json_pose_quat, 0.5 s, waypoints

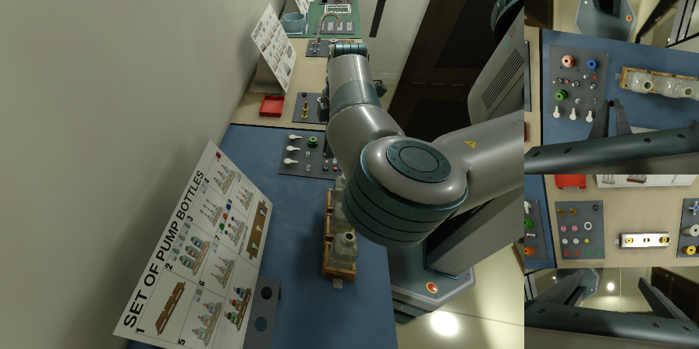R 439 -382 276, 0 0 -100, 0 -100 0, 128. L 478 221 156, 0 0 -100, -44 90 0, 12. Base. Camera 441 742 662, 28 -58 -77, -93 -36 -7
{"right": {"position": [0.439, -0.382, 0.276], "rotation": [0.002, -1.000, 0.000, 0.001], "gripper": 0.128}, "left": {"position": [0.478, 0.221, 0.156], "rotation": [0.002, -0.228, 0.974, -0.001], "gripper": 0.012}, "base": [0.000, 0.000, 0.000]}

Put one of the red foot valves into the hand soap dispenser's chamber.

{"right": {"position": [0.439, -0.381, 0.277], "rotation": [0.001, -1.000, 0.000, 0.001]}, "left": {"position": [0.409, 0.397, 0.213], "rotation": [0.000, -0.228, 0.974, 0.002], "gripper": 0.000}}
